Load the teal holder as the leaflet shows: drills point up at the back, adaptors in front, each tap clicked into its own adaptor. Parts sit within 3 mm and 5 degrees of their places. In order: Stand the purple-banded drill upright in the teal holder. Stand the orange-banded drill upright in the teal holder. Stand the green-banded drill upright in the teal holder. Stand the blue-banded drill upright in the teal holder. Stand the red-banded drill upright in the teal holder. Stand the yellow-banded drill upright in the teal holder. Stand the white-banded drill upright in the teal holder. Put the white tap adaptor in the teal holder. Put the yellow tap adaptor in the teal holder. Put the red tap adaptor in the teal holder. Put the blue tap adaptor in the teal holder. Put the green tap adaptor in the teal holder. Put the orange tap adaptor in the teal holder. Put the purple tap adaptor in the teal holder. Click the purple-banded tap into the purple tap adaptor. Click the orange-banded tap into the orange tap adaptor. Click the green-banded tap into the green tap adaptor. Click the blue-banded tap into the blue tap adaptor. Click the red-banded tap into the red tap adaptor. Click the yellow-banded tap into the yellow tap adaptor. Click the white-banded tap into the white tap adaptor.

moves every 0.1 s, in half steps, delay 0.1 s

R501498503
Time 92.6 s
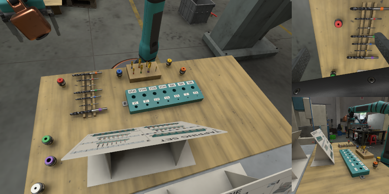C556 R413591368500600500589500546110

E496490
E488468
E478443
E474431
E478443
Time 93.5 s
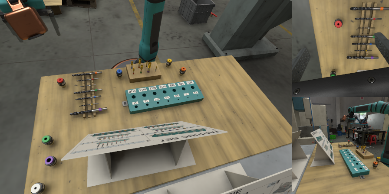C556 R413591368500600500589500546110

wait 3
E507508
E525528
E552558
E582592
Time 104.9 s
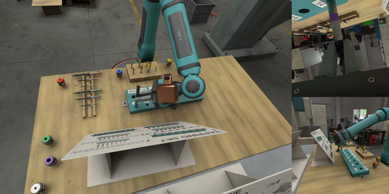C556 R503630335412546504495500400012

R499514502
R499514502
R500514502
R500514502
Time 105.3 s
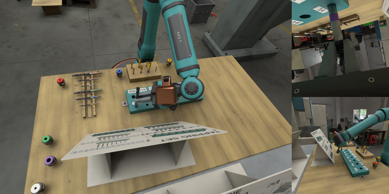C556 R503633335412547504495500400012

R500514502
R500512502
R499508502
hold
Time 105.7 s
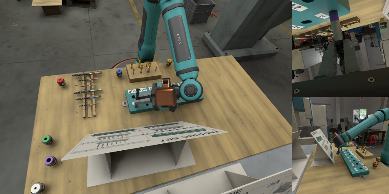C556 R503635335412546504495500400012

hold
hold
R500500500500500500513
hold
hold
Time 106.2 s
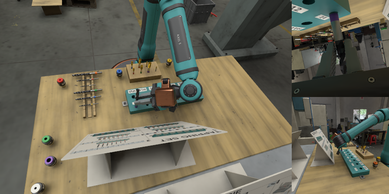C556 R503636335412547504495500400025

hold
R509492502
R529480501
R541458500
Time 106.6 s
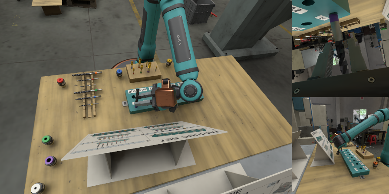C556 R503636335412547504495500400025

R539428500
R525398502500500498500
R507372504499500496500
R488366511500494490500
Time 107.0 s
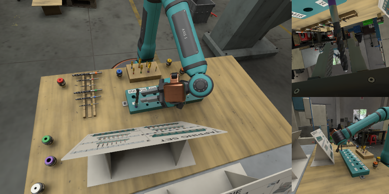C556 R509625334412547504496500400025

R461378526501486477500
R435410538501476463500
R416452552503466450500
R408492556505462444500
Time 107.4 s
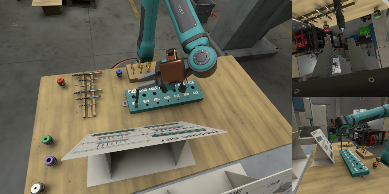C556 R503608338419558498503501400025

R409522557506462444500
R413538557506466447500
R418546556508470449500
R421546556510474451500
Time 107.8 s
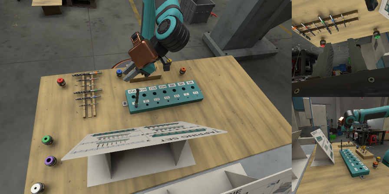C556 R489611346441580488522502402025

R424546554510478453500
R424546556513482453500
R422544556514486453500
R419544558515490452500
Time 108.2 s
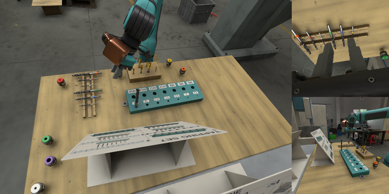C556 R477618354464593488533501406025

R418544560517494451500
R416546564518498451500
R411548566519504449500
R408550569520508447500
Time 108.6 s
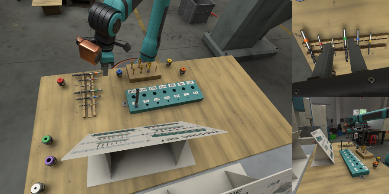C556 R465626363490599496536500407025

R404550572521512443500
R401552576521514440500
R402556573520516441500
R408558567517514445500
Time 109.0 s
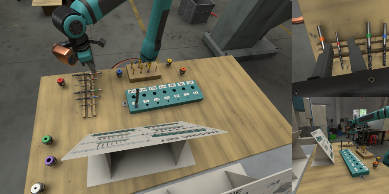C556 R450634374520598506531499405025

R431560551514510457500
R459560533
R481546518
R496528509
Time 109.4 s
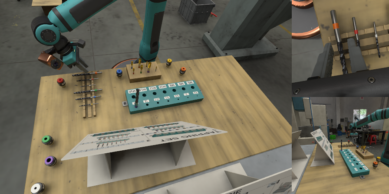C556 R440643381542590510525499403025

hold
hold
hold
hold
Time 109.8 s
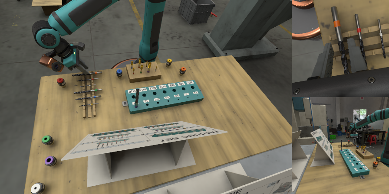C556 R439646382542590511525500403025

R500514503
R500530503
R502542504
R502540504
R500528503
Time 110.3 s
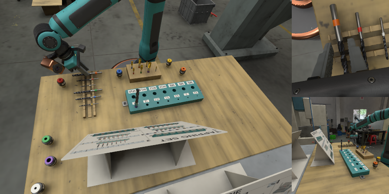C556 R439649382542590511525500403025

R500516503
hold
R502500501500502500475
hold
